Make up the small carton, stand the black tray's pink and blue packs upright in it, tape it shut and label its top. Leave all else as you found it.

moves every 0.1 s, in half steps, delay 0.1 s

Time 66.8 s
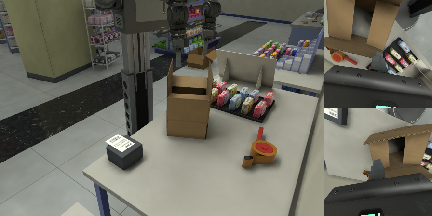C529 R515583498507600499510500600000e452494498 L556584543492600497510504599000e598496590

R432514572500500493500 L568514428504500507500
R447524582500500493500 L550524418503500505500
R467534591 L531534406502500503500
R485538591501500497500 L516538408501500502500
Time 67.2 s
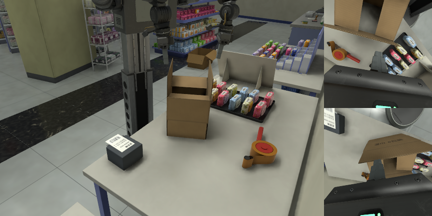C529 R501586514513599498510501600000e440497494 L571586527487599501510501600000e592500583

R497526563 L503528437
hold
L498502497
hold
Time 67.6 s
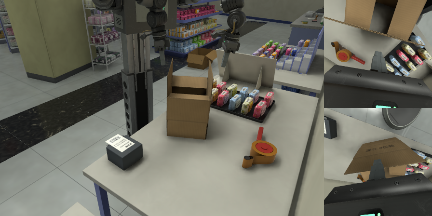C529 R500591524514599498510501600000e443499494 L573591516486599501510500600000e585504576

hold
R513530502500504500500 L470530497500504500500
R530556503502506499500 L441556496501506502500
R551552499501506490500e534540502 L421552501502506511500
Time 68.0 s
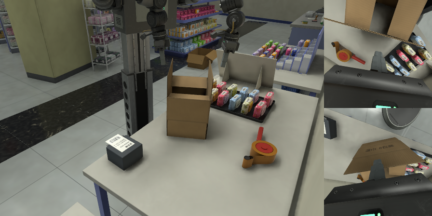C529 R501592524514599498511501599000e444500494 L571592517486599501511501599000e585505576

R567526491496502479500e515532498 L424526507503502520500
R572516491495500468500e502536496 L425518511504500530500
R574524494494500464500e489556490 L427524514504500537500
R566540492495500461500e478574488 L432542511505500539500
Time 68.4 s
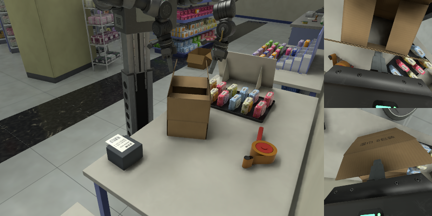C529 R514600523528596496513500599000e448511493 L554600518472596504513500599000e585514574

R559552489495500461500 L440554506505500539500
R544556492496500467500 L455558504505502535500
R526556493499500475500 L471556502504502526500
R514552496498500485500 L484554501501500513500
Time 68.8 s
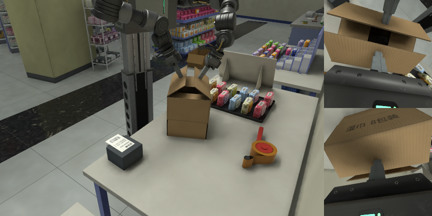C529 R524608522548587494513500599000e444524492 L545608519451587506513500599000e585524574

R503544498500500496500 L493544500
R490502499500500504500 L508502498500500496500
R479456501503500512500 L523454495500500488500
R469426503504500521500 L536426494496500479500
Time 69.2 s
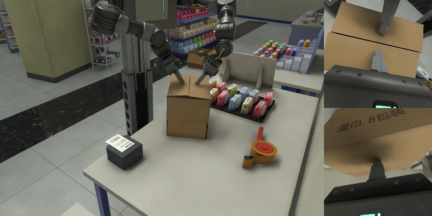C529 R525613522553584493513500599000e441528491 L543613519447585507513500599000e584527574

R460426508503500528500e532394506 L540424497495500473500
R451420509503500524500 L547422497497500476500
R449424508501500516500 L551424495499500484500
R463448504501500509500 L535450495
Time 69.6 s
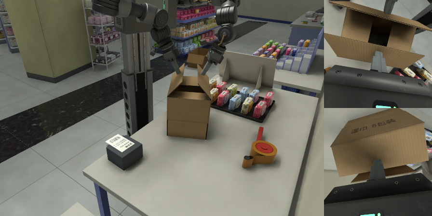C529 R518600523541591495513500599000e444514492 L550600518460591505513501599000e586516575

R481480500 L511480495
L502500499500500500500
hold
hold
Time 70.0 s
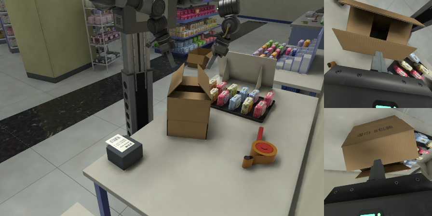C529 R513593523538592495513500599000e442507492 L554593517463593505513500599000e586511575

R501498502
hold
hold
R498498501 L497500499
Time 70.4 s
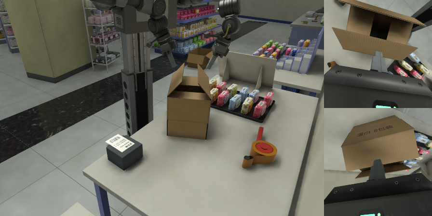C529 R514593523538593495513500599000e442507492 L555593518462593505513500599000e586511575

hold
hold
hold
R500480500 L498480501
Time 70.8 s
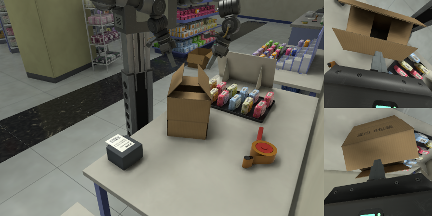C529 R513593523538593495513500599000e442507492 L554593518462593505513500599000e586511575

R500464500 L498464501
R500470500 L500468500
R499488503 L499486503
L501498502
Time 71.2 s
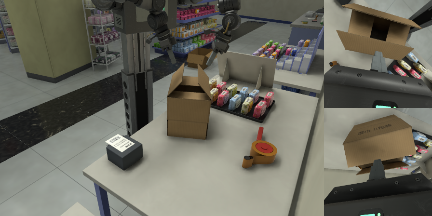C529 R513588523538593495513500599000e441503493 L554588518462593505513500599000e586508576

hold
hold
hold
hold
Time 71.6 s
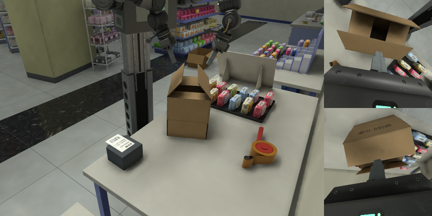C529 R514588523537593495513500599000e441503493 L555588518462593505513500599000e586508576

hold
hold
R500502500
hold
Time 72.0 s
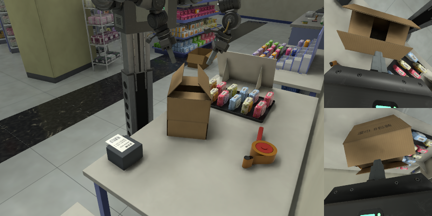C529 R513588523538593495513500599000e441503493 L554588518462593505513500599000e586508576

hold
hold
B501500503
B504500510
B508500522
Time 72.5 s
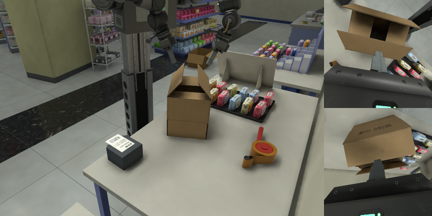C529 R514588523538593495513500599000e441503492 L555588518462593505513500599000e586508576

R504500500 B512500535
L507502500 B516501546
B519501554
R506500501 B522501561
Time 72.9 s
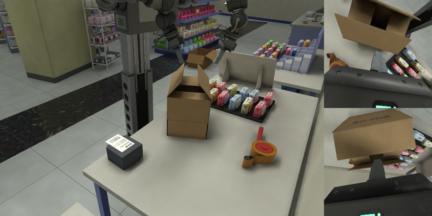C529 R526588524538592499503500600000e457503487 L567588523462593501504500600000e594508583

B524502568
R501500502 L501498502 B527502575
B528502577
L504500502500498500500 B529502579
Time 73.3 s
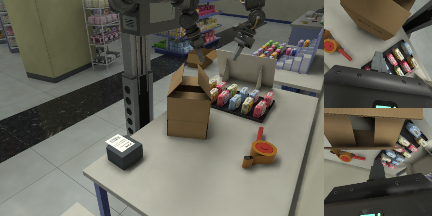C529 R557588531537593507481500598000e504503479 L597588539463593493481500598000e611508607

B528502580
B527502577
B526502574
B524502568
